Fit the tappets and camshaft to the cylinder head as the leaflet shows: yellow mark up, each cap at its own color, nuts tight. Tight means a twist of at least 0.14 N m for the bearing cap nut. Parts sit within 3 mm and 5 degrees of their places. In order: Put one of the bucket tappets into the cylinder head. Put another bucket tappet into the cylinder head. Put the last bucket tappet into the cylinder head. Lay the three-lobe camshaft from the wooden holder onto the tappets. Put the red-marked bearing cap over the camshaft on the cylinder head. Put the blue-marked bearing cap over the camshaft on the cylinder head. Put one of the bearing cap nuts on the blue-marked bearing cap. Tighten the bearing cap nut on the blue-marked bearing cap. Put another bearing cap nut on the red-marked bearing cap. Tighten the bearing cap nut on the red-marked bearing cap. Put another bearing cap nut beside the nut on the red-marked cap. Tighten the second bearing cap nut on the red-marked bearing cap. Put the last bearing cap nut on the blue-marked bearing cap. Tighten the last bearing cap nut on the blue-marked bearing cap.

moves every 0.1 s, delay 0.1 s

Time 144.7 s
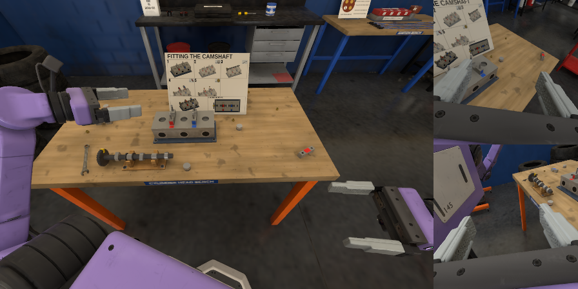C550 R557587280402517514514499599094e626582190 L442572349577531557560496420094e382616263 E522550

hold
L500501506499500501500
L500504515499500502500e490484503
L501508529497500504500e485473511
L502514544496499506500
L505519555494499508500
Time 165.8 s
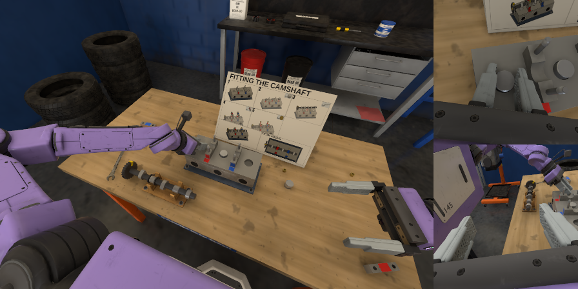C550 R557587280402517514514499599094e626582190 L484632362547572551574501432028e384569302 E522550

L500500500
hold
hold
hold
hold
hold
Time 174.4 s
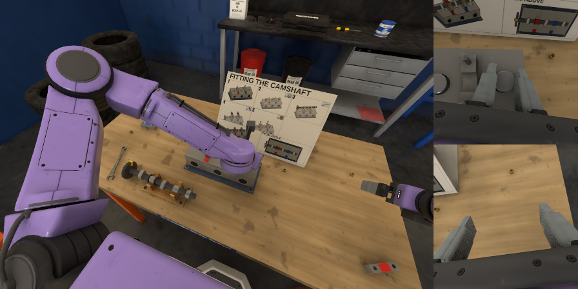C550 R615614303522579558593500464094e626578191 L529627344535576555585500447028e438543324 E522550

hold
L500500500
L500502500
L500504500
L499506500
L499507500
L499507500
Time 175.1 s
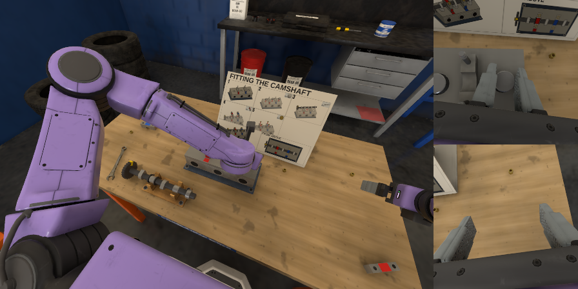C550 R615614303523579557593500463094e626578191 L529628344535576555584500447028e439543324 E522550

L500507500
L500507500
L500507500
L500507500
L500507500
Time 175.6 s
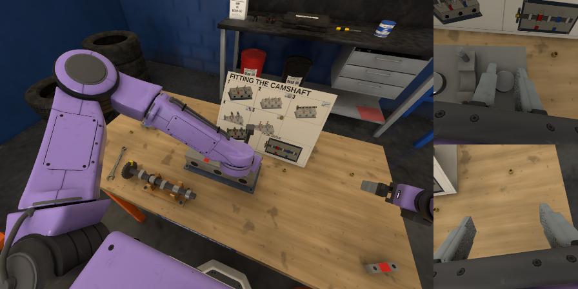C550 R615614303523579557593500463094e626578191 L529631344535576555585500447028e440545325 E522550

hold
hold
hold
L499502500500500500510
L499502500499500500509
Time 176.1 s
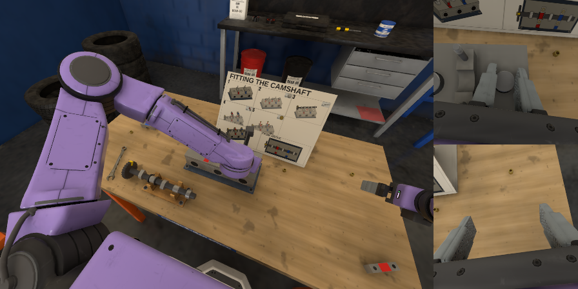C550 R615614303523579557593500463094e626578192 L529632344535576555585500447028e440546325 E522550

hold
hold
L500500500
L499491500500501501500
L497481499499503503500
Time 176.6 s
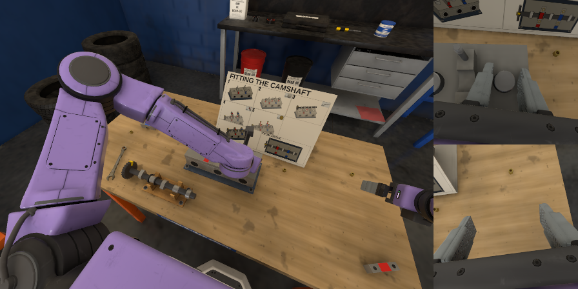C550 R615614303523579557593500463094e626578192 L529632344535576555584500446037e440546325 E522550

L491466499499507507500
L484458497497511512500
L476453496496515515500
L468454495495517517500
L460458494495519517500
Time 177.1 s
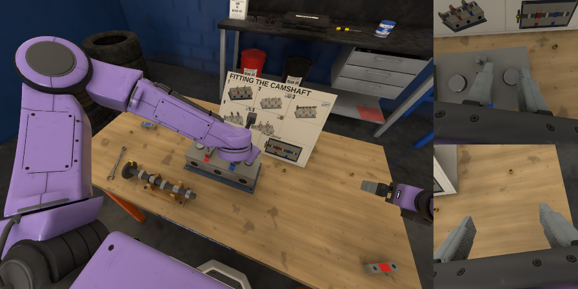C550 R615614303522579557593500463094e626578192 L524619343531582549577508437037e433538321 E522550

L453464493495520517507
L447472492494521516500
L444480491493521516511
L441489491493521516500
L439495491492522515506
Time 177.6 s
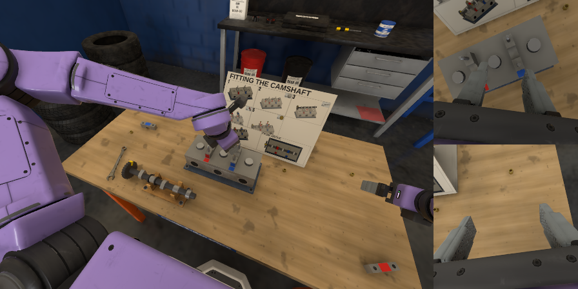C550 R615614303522579558593500463094e626578191 L506607341524590535555518418050e414534312 E522550

L438501491492522514500
L438506491491522514506
L438511491491522513500e457533482
L439515491491523513505e459542484
R500501500 L440518491491523512500e461553486
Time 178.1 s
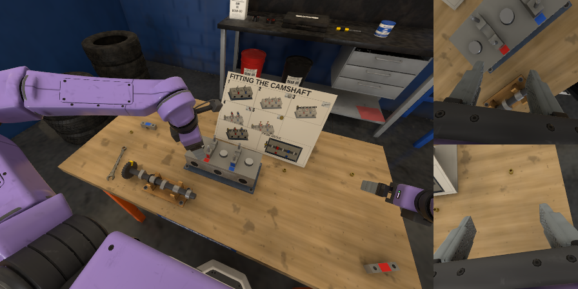C550 R615614303522579558593500463094e626578191 L482608337515597520525516405067e396542303 E522550

L440521491490523512500e464558485
L441524492490523511500e469560483
L442527492489523510500e474559481
L444530492489523509500
L446532491489522509503
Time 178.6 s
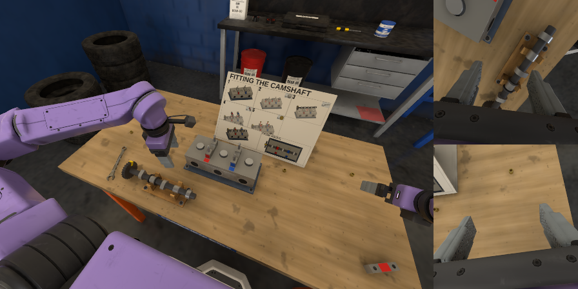C550 R615614303522579557593500463094e626578191 L462615335507600506496506400067e382564297 E522550

L449535492489522508500
L455536492489520507500
L465533494491517506500
L475527496493512505500
L486517497
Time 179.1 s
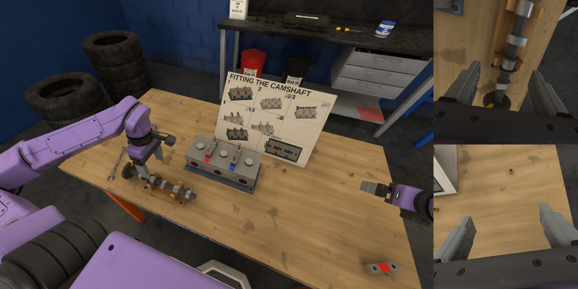C550 R615614303522579557593500463094e626578191 L444628332498600492468491406070e377582288 E522550

L493509498
L497504499499501501500
hold
hold
L500500500
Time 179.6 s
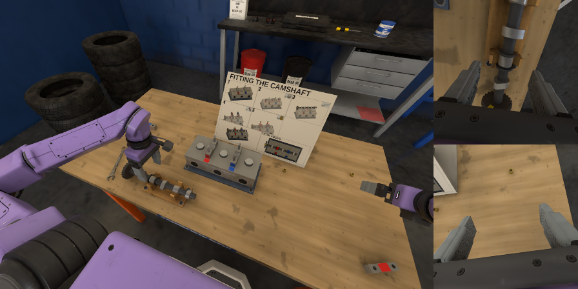C550 R615615303523579557593500463094e626578191 L440632331495599488462487408070e376584287 E522550

L501501500500500500490
L505505498499500500500
L510510495498500501480
L515518491497501501500
L517525489497501501500
L513528490
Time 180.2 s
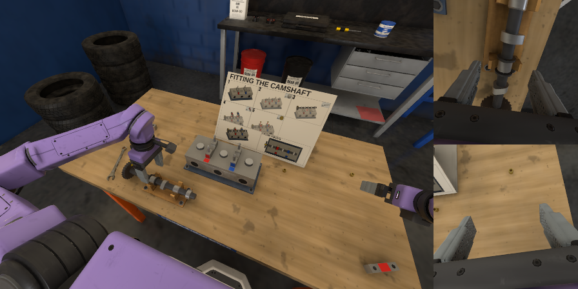C550 R615614303523579557593500463094e626578191 L442634330494599487462486408070e377581290 E522550

L507527492
L502524495
L500521496
hold
L500508498
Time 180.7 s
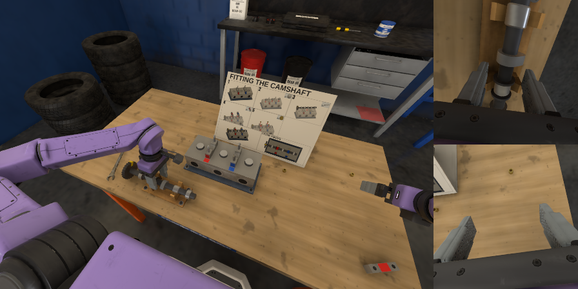C550 R615614303523579557593500463094e626578191 L445645327493599484462483409050e378577293 E522550

hold
L500501499500500500493
hold
L500500500500500500460
L500500500500500500460
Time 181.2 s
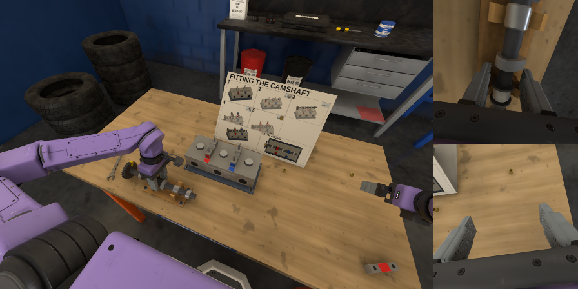C550 R615615303523579557593500463094e626578191 L445647327493599484462483409043e378577293 E522550

L500500500500500500490
L500500500500500500490
L500500500500500500490
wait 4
L500490500
L502479501
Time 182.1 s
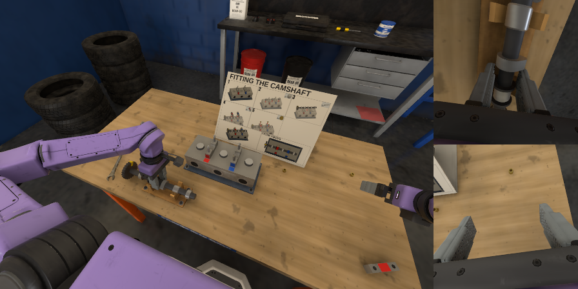C550 R615615303523579557593500463094e626578191 L445647327493599485462483409033e378577293 E522550

L512463506505500498500
L525450513510500497500
L539440518515500495500
L548439523518500494500
L553441526519500493500
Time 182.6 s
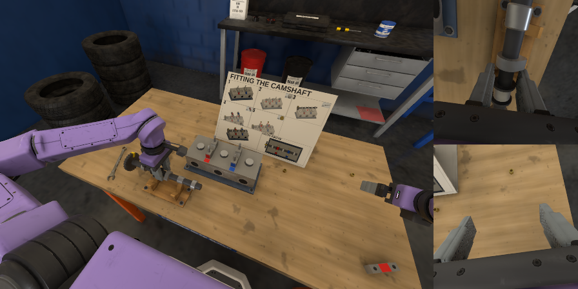C550 R615614303523579557593500463094e627578191 L453633331498600494462493408033e379573294 E522550

L556445528520500493500
L558448529520501492500
L562451529521501492500
L565458530521501492500
L568466531521501492500
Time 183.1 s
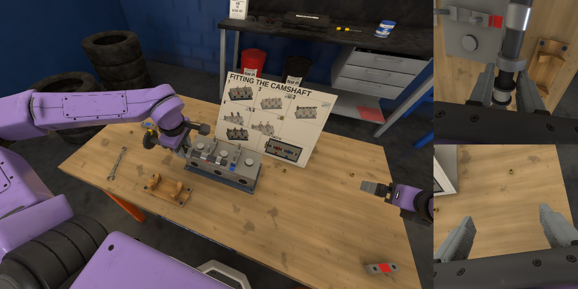C550 R615614303523579557593500463094e627578191 L474614342508598519463521409033e389554303 E522550

L567484531520501492500
L563503529520501492500
L548521522517501493500
L532531514513501495500
L516532506508502497500
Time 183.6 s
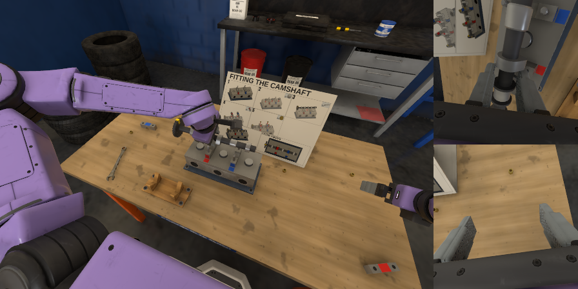C550 R615615303523579557593500463094e626578191 L497614353517589542467545417033e406544313 E522550

L506527501
L501516499
hold
hold
hold
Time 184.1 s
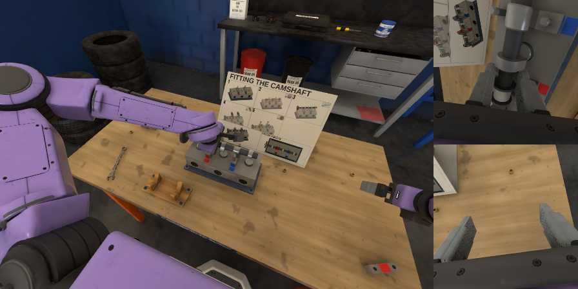C550 R615615303523579557593500463094e626578191 L500623354519587545466549420033e411547317 E522550

hold
L500496499
L500497499
L500498499503499501500
L500500498504499502500
L500502498
L500503498
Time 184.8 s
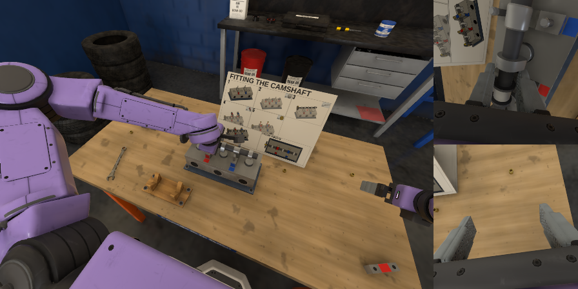C550 R615615303523579557593500463094e626578191 L500624354518586548467551421033e412547318 E522550

L500504498
L499504499
L499504498e502504502
L499503498501500501500e501504502
L500503498
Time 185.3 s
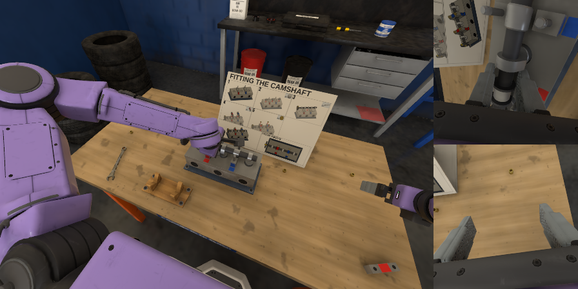C550 R615615303523579557593500463094e626578191 L500627354518586548466551421033e413547319 E522550

L500503498
L499504498
L499503498
L499501499
hold
